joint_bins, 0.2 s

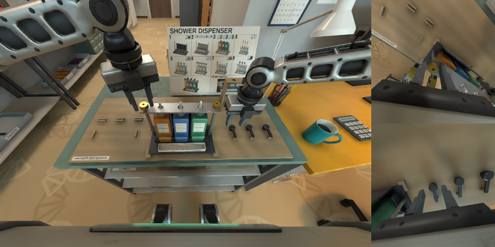R joints 107 43 -123 110 96 -66 61, 412 -190 56, 0 1 -100, 2 -100 -1, 42. L joints 94 39 -80 114 98 -100 -79, 381 124 186, 0 0 -100, 42 -91 0, 34. Torso joints 388. Base. Head 0 52. Camera 115 0 434, 62 0 -79, 0 -100 0

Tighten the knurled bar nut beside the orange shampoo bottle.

127 128 128 128 127 129 128 96 131 129 123 128 129 132 217 78 129 128 128 128 128 128
